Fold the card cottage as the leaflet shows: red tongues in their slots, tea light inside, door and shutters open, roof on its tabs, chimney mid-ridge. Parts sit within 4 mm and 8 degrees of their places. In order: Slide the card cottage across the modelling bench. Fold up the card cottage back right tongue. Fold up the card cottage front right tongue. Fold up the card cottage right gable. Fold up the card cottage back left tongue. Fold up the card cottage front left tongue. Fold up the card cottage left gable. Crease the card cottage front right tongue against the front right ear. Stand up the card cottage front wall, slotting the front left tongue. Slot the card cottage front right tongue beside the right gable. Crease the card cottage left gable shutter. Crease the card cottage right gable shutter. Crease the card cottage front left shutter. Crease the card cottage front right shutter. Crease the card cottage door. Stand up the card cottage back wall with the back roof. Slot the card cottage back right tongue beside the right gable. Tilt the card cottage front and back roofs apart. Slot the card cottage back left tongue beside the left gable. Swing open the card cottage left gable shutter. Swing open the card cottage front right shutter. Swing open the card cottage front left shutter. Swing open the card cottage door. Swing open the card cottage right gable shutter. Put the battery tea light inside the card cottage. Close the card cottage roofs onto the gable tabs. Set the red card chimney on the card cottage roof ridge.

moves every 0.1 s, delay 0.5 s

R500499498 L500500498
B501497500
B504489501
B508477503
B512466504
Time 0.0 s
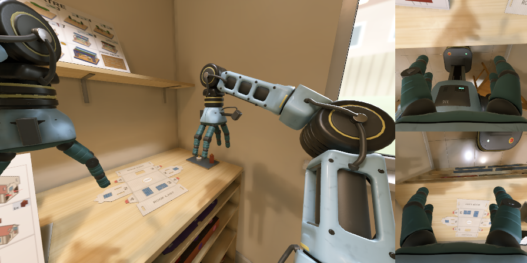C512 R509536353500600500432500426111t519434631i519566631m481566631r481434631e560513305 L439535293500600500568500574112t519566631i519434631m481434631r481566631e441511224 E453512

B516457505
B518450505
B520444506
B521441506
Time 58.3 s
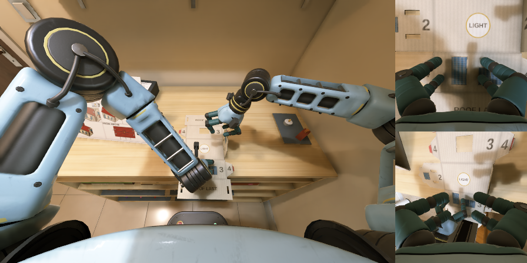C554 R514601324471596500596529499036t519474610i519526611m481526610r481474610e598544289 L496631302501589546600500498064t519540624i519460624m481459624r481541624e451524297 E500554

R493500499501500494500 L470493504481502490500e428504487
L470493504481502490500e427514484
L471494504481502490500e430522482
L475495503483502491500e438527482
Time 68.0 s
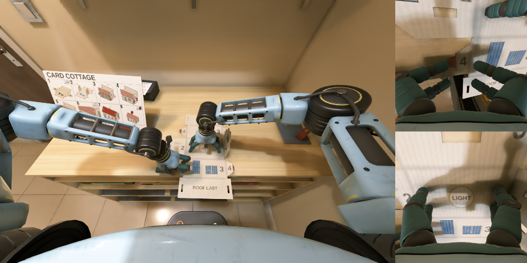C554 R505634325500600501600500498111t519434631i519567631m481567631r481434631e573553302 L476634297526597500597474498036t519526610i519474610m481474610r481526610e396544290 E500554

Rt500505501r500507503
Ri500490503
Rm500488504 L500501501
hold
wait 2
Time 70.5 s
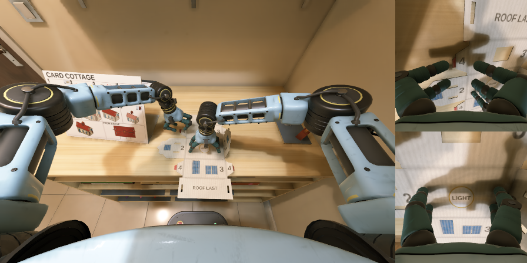C554 R505634324500600501600500498111t519433632i519566631m481566631r481434631e573552302 L477630352526597498597474499036t519526610i519474610m481474610r481526610e415551300 E500554

L504505500
L505502500
L505501500
L504501501
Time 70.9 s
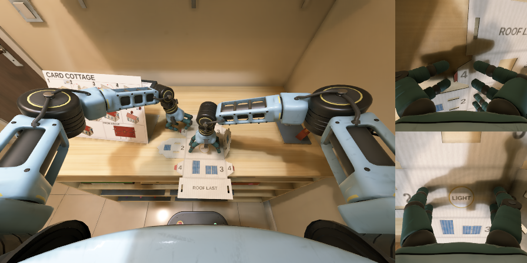C554 R505634324500600501600500498111t519434631i519566631m481566631r481434631e573553302 L478636354526597499597474499036t519526610i519474610m481474610r481526610e418554301 E500554

L503500501
L502499501
L501497500
L501497500
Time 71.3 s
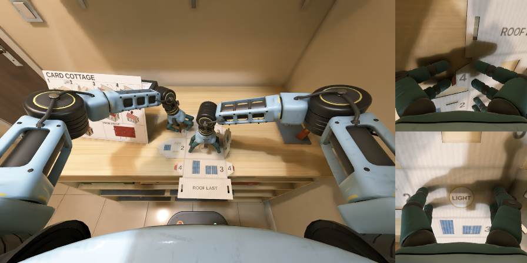C554 R505634324500600500600500498111t519434631i519566631m481566631r481434631e573553302 L479637354526597499597474499036t519526610i519474610m481474610r481526610e419555301 E500554

Ri500490504 L501497500
Rr500509502 L502497501
Rt500505502
L503498500
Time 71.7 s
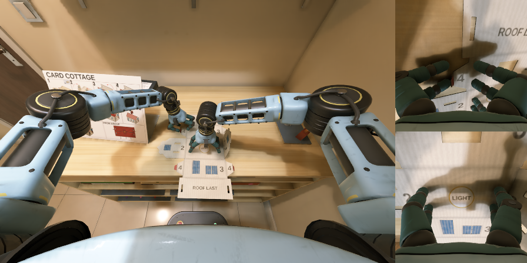C554 R505634324500600500600500498111t519434631i519566631m481566631r481434631e573553302 L480637354526597499597474499036t519526610i519474610m481474610r481526610e419555301 E500554

Rr500509503 L503498500
L504498500
L505499500
L506500500
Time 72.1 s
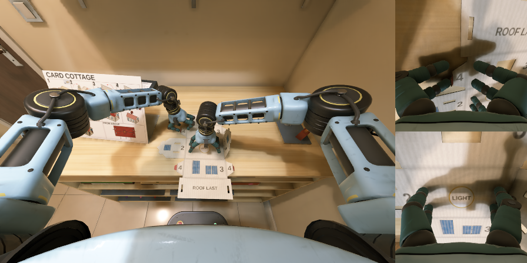C554 R505634324500600500600500498111t519434631i519566631m481566631r481434631e573553302 L480636354526597499597474499036t519526610i519474610m481474611r481526610e419554301 E500554

Rr500509504 L506501500
L506502500m500501499
L505503500
Rt500505503m500487504 L505504501
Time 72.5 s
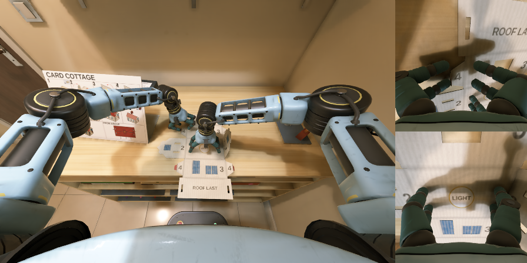C554 R505634324500600501600500498111t519434631i519566631m481566631r481434630e573552302 L481635354526597499597474499036t519526610i519474610m481474611r481526610e420554301 E500554

L505504501
Ri500489503 L504504501
L503504500
Rm500487504
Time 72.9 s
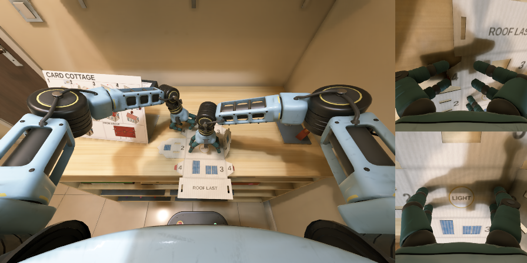C554 R505634324500600501600500498111t519434631i519566631m481566631r481434631e573552302 L483635354526597499597474499036t519526610i519474610m481474611r481526610e421554302 E500554

Ri500490503 L501501500
Rt500506501r500510503 L499492500
L498483498m500499501
L495480487
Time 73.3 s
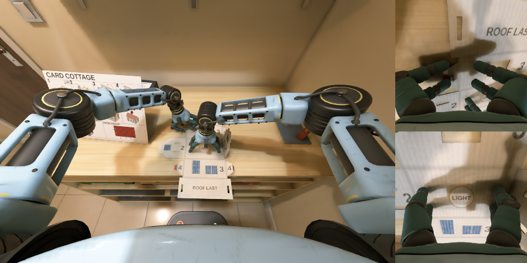C554 R505634325500600501600500498111t519434632i519566631m481566631r481434631e573552302 L484636354526597499597474499036t519526610i519474610m481475610r481526610e422555302 E500554

L493484473e475480494
Ri500490503 L492490455e468477489
L490495442
L489499432
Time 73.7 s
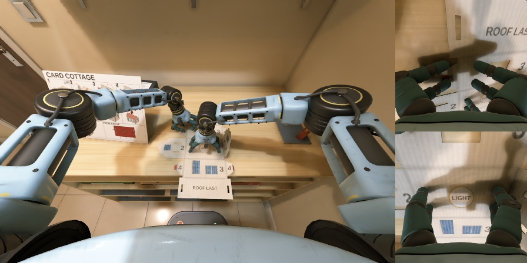C554 R505634325500600501600500498111t519434632i519566631m481566631r481434631e573552302 L484636354526597499597474499036t519526610i519474610m481475609r481526610e422555302 E500554

Rr500510504 L489502428
L491505427
L492507427
Ri500490504 L493508429e481492487
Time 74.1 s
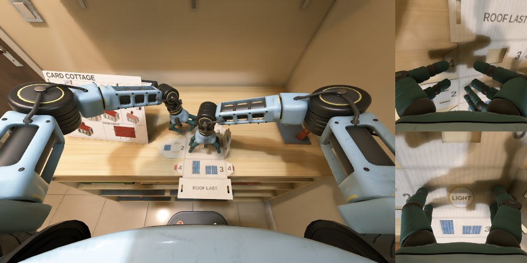C554 R505634324500600500600500498111t519434631i519566631m481566631r481434631e573553302 L482630345526597500597474499036t519526610i519474610m481474610r481526610e412547299 E500554

L494509433e482501488
L495508443e483508489
L496506456e486512491
Rr500510503 L497504472
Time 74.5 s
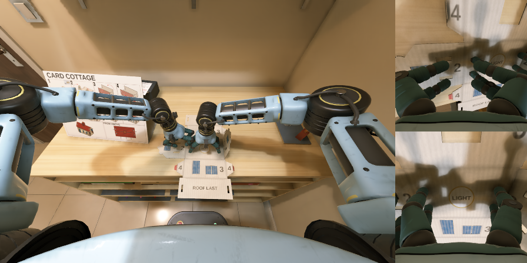C554 R505634325500600500600500498111t519434631i519566631m481566631r481434631e573553302 L479631325526597501597474499036t519526610i519474610m481474610r481526610e404544295 E500554

hold
hold
hold
hold
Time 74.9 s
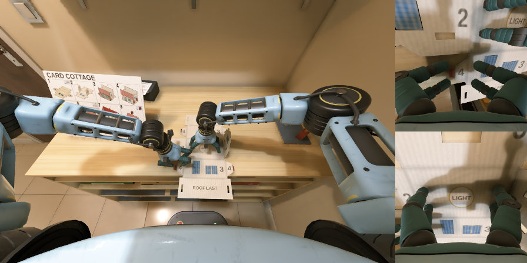C554 R505634325500600500600500498111t519434631i519566631m481566631r481434631e573553302 L477633303526597500597474499036t519526610i519474610m481474610r481526610e397543291 E500554

Rt500505502m500486504
L501502500
L502506500
L502509500
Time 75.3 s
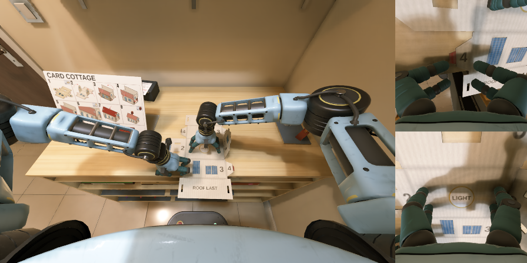C554 R505634325500600500600500498111t519434631i519566631m481566631r481434631e573553302 L476634296526597500597474499036t519526610i519474610m481474610r481526610e395545289 E500554

Rt500505502 L503510499
Rt500505503 L503509499
L505506499
L505503500
L506501500
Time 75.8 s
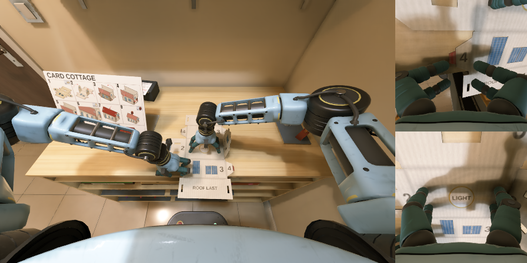C554 R505634325500600500600500498111t519434631i519566631m481566631r481434631e573553302 L477636296526597499597474499036t519526610i519474610m481474610r481526610e396546290 E500554

L505500501
hold
Rt500505501 L504499501
Ri500489503m500487505 L503498501
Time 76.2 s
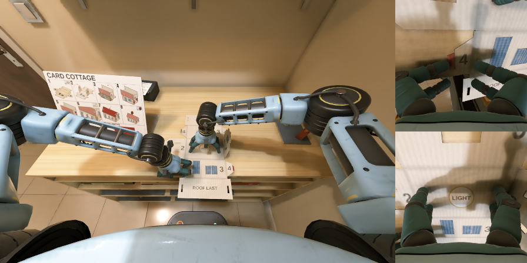C554 R505634325500600501600500498111t519434632i519566631m481566631r481434631e573553302 L478638296526597499597474499035t519526610i519475610m481474610r481526610e397548291 E500554

L503498501500501499500
Rm500486505 L503497501i500501499
L504497501
L504497501i500502498
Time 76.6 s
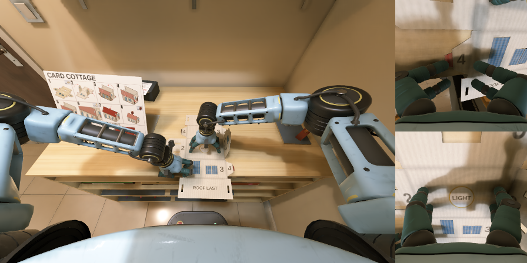C554 R505634325500600501600500498111t519434632i519566631m481566631r481434631e574553302 L479637296525597500597475499037t519526610i519473611m481474610r481526610e398548291 E500554

Rr500509503 L505497501i500503497
L506497501
L507498501i500504496
L508498501i500505496
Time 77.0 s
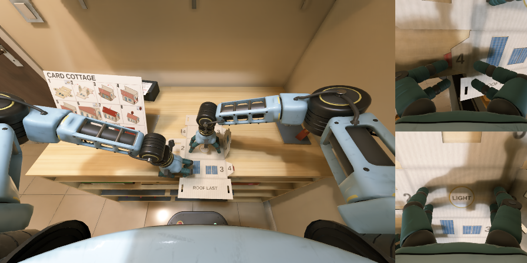C554 R505634325500600500600500498111t519434631i519566631m481567631r481434631e573553302 L479637296526597500597474499038t519526610i519472612m481474610r481526610e398547291 E500554

Ri500489504m500485504 L509500501i500505495
Rr500508503 L511501501
Rt500504501 L511503501i500504496
L508504501
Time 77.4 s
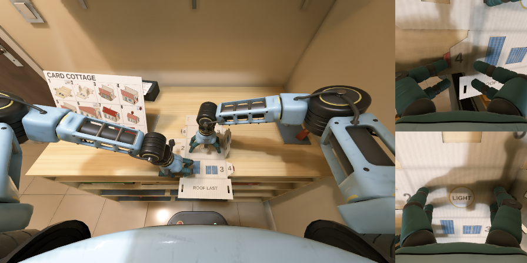C554 R505634325500600500600500498111t519434631i519566631m481567631r481435631e574553302 L480636296526597500597474499038t519526610i519472612m481474610r481526610e399547291 E500554

L504503500i500499502
L504503500i500498503
L504504500
Rt500504502 L504504500i500498502
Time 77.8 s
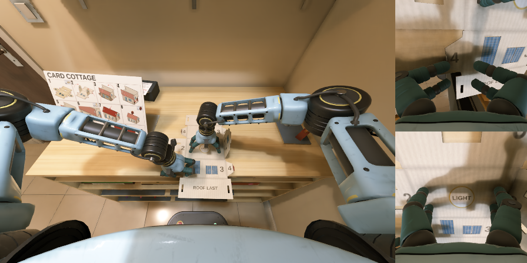C554 R505634325500600500600500498111t519434631i519566631m481566631r481434631e573553302 L482635296526597500597474499033t519526610i519476608m481474610r481526610e400547293 E500554

hold
hold
Rt500505502i500490503 L500496501
L499488501
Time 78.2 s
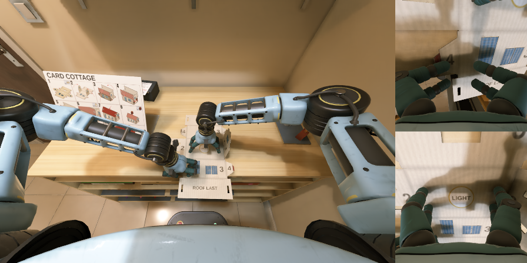C554 R505634325500600500600500498111t519434631i519566631m481566631r481434631e573553302 L483636296526596500596474498035t519526610i519475610m481474610r481526610e401548294 E500554

Ri500491503m500487504 L494482505
L487482511
Rr500510503 L477487522e480488485
Rr500510503 L468492533e478491482
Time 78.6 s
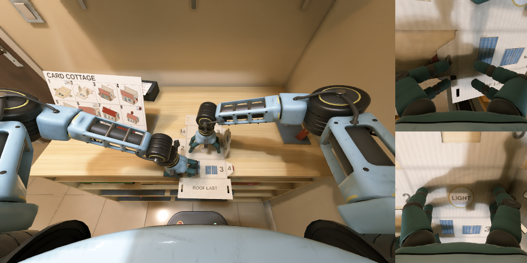C554 R505634325500600500600500498111t519433631i519565631m481566631r481433631e573553302 L484637296526596500596474498036t519526610i519474610m481474610r481526610e402548294 E500554

Rr500510503 L460497541e477495480
Rr500510504 L457502545
Rt500506502 L456506546
L458509545
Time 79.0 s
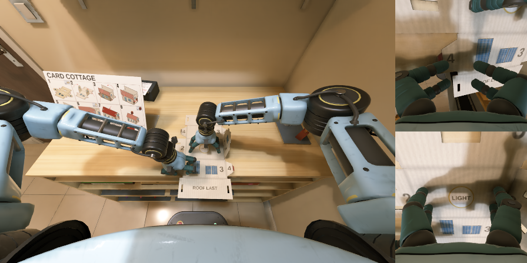C554 R505634325500600500600500498111t519433631i519565631m481566631r481434631e573553302 L481632298526596500596474498036t519526610i519474611m481474610r481526610e399546292 E500554

Rt500505503 L463510540
Ri500491503m500487504 L470509533
L480507523
L489504514
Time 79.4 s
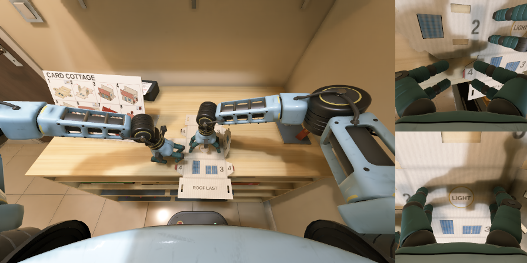C554 R505634325500600500600500498111t519434631i519566631m481566631r481434631e573553302 L467631312527596499596473498036t519526610i519474611m481474610r481526610e390544285 E500554

Ri500492503
Rt500506501
hold
hold
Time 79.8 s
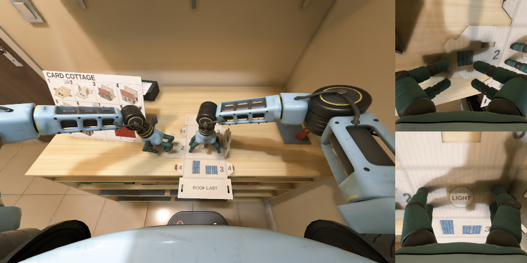C554 R505634325500600500600500498111t519434632i519566631m481566631r481434631e573553302 L456634324527596499596473498036t519526610i519474611m481474610r481526610e388546283 E500554

Rt500505501 L503492497
Rr500509503 L507484491
L517484478
L527490465e502491501
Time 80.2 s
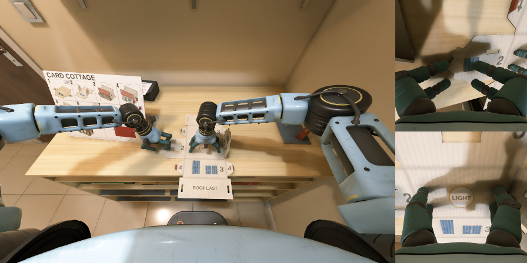C554 R505634325500600501600500498111t519434631i519566631m481566631r481434631e573553302 L455634325526596499596474498036t519526610i519474611m481474610r481526610e388547283 E500554

Rt500504502m500487505 L535497454e508492507
L539499449
L539500448
L536502451
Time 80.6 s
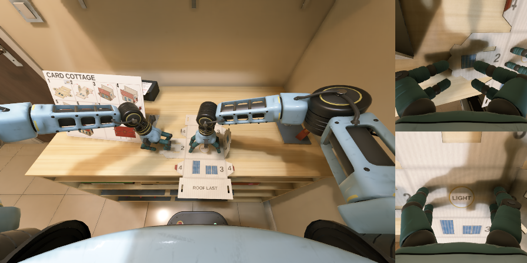C554 R505634325500600500600500498111t519435631i519566631m481566631r481434631e573553302 L457630323526596500596474498036t519526610i519474611m481474610r481526610e387545282 E500554

Rr500509502 L527509464499499500500
L517516478
Rm500486504 L509518490
L505516496500500500500
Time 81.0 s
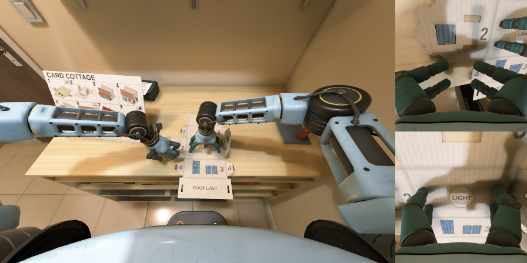C554 R505634325500600500600500498111t519434631i519566631m481567631r481434631e573553302 L467630309526597500597474498036t519526610i519474611m481474610r481526610e389543283 E500554

Rt500504502 L504513499
Rr500508503 L504511500
Rm500486504 L505508500
L505504501
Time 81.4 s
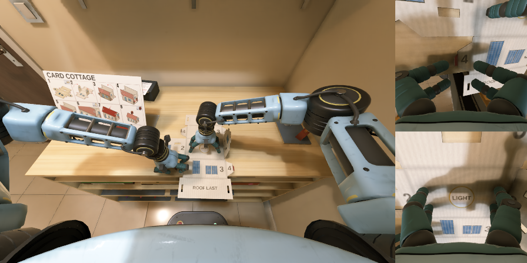C554 R505634325500600500600500498111t519434631i519566631m481566631r481435631e573553302 L476633298526597500597474499036t519526610i519474611m481474610r481526610e395545289 E500554

L505502501
L505501501
L504500500
hold
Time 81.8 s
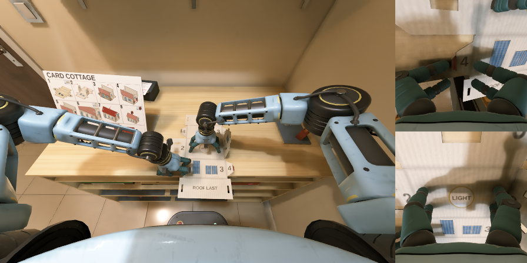C554 R505634325500600501600500498111t519434631i519566631m481566631r481434631e573553302 L477637297525597500597475499036t519526610i519474611m481474610r481526610e397547290 E500554

L502498500
Rt500505501 L501497501
Rr500508504 L501497501
Rm500487503 L502497501
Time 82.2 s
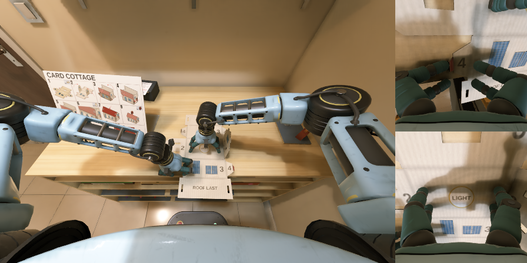C554 R505634325500600501600500498111t519434631i519566631m481566631r481434631e573553302 L478637297525597500597475499036t519526610i519474610m481474610r481526610e398548291 E500554

L502497501
L502497500i500501499
Rm500487504r500509503 L503498500
L503498500
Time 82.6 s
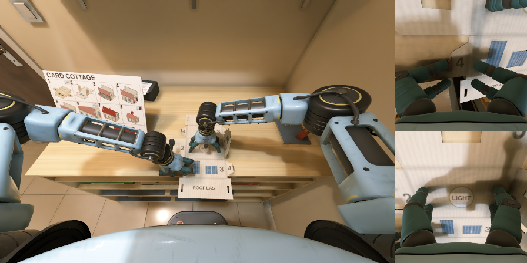C554 R505634325500600501600500498111t519434631i519566631m481566631r481434631e573553302 L479637297526597500597474499036t519526610i519474611m481474610r481526610e398547291 E500554

Rt500504502 L504499501
Rm500488504 L505499501
L506500500
L506500500
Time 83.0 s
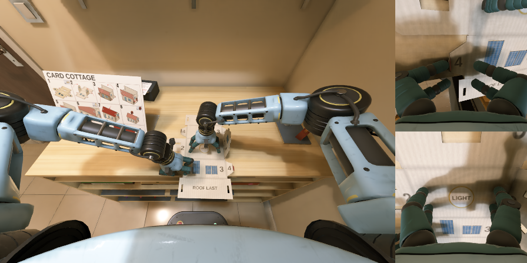C554 R505634325500600500600500499111t519434631i519566631m481565631r481434631e573553302 L479636297526597500597474499036t519526610i519474611m481474610r481526610e398547291 E500554

L506501500
L505502500
L505504500e505498504
Rm500488505 L505504500e506499504
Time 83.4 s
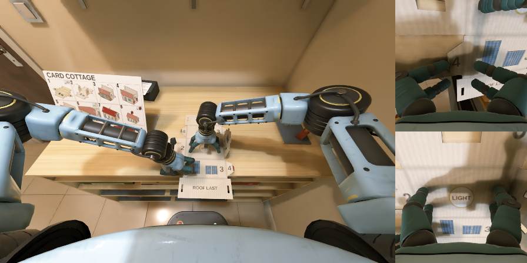C554 R505634325500600500600500498111t519434631i519566631m481566631r481434631e573553302 L481635297525597500597475499036t519526610i519474610m481474610r481526610e399547292 E500554

L504504501
Rr500509502 L503504501
Rm500488504
L501501500
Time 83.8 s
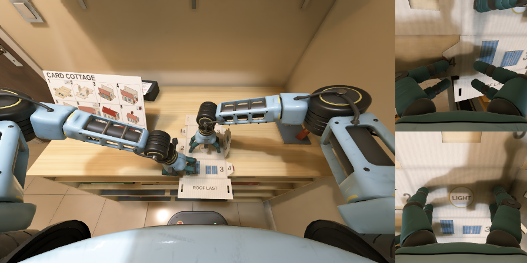C554 R505634325500600500600500498111t519434631i519566631m481566631r481434631e573553302 L482636297526597500597474499036t519526610i519474610m481474610r481526610e401547293 E500554

L500493500
Rt500503502r500508503 L498484502
L491481508i500499501
L483483516
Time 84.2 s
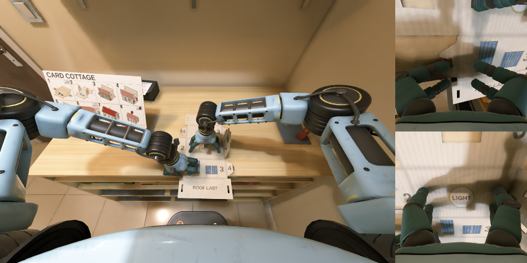C554 R505634325500600500600500498111t519434631i519566631m481566632r481434631e573553302 L483636297526597500597474499035t519526610i519475610m481474610r481526610e403547294 E500554

Rt500504501m500489503r500508503 L473489526
L464494535
L458500542
Rr500508503 L455504545
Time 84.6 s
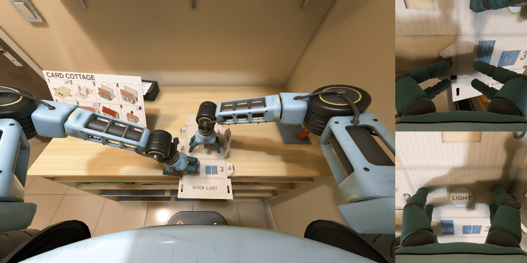C554 R505634325500600500600500498111t519434631i519566631m481566632r481434631e573553302 L483634297525597500597475499035t519526610i519475610m481474610r481526610e402546294 E500554

L457508545
L460509543e492504492
L467509536
L475507528
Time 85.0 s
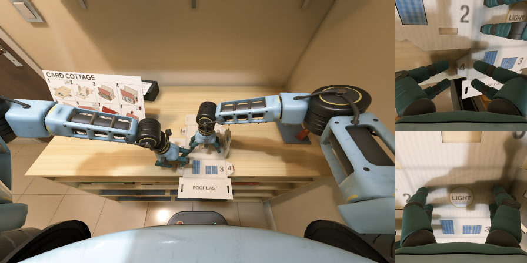C554 R505634325500600501600500498111t519434631i519566631m481566631r481434631e573553302 L472630308526597500597474499036t519526610i519474610m481474610r481526610e393544287 E500554

Ri500493502 L485505518
hold
hold
Rm500489503
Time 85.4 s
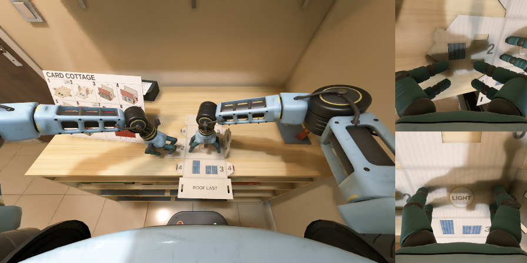C554 R505634325500600500600500498111t519434631i519566631m481566631r481434631e573552302 L459632321526597499597474499036t519526610i519474610m481474610r481526610e389545283 E500554

hold
hold
Ri500492503 L500500500
L500501500
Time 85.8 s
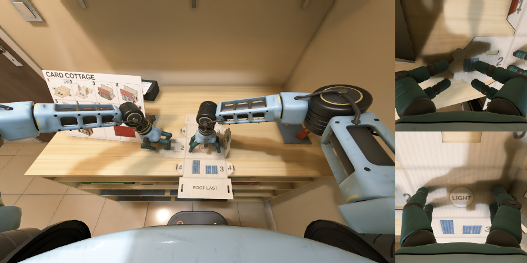C554 R505633325500600500600500498111t519434631i519566631m481566631r481434631e573552302 L455633326526597500597474499036t519526610i519474610m481474610r481526610e389545283 E500554

L502504500
Rm500490504 L504507500
L506509500
Rr500507503 L506509500
L507507500
L507504500
Rr500507503 L507502500500500499500
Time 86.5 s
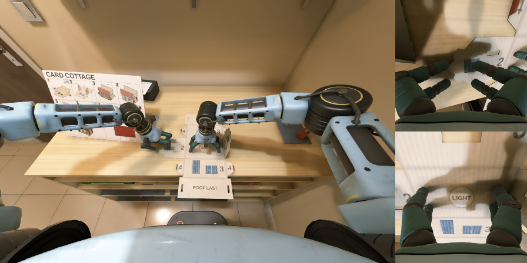C554 R505633325500600500600500498111t519434631i519566631m481566631r481434631e573552302 L456634326526597500597474499036t519526610i519474610m481474610r481526610e389546283 E500554

L507500500
hold
hold
Ri500492504 L503498501
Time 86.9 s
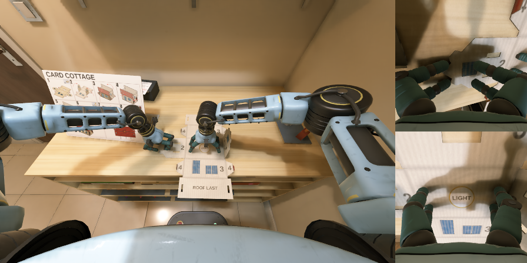C554 R505633325500600500600500498111t519434631i519566631m481566631r481434631e573552302 L457636326526597500597474499036t519526610i519474610m481474610r481526610e390547285 E500554

L503496501
L503493501i500501499
L503491500m500501499
Ri500491503 L503488500
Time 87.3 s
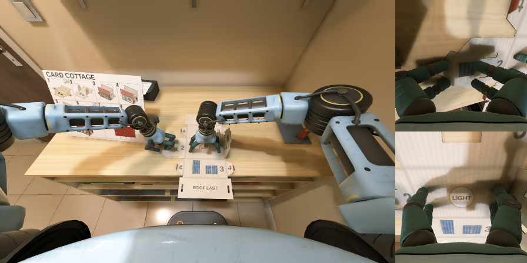C554 R505633325500600500600500498111t519434631i519566631m481566631r481434632e574552302 L459636326526597500597474499036t519526610i519474611m481474611r481526610e391547285 E500554

Rr500506502 L504486500
L505483500i500502498
Rt500502501 L506480500
Ri500491502 L508478500
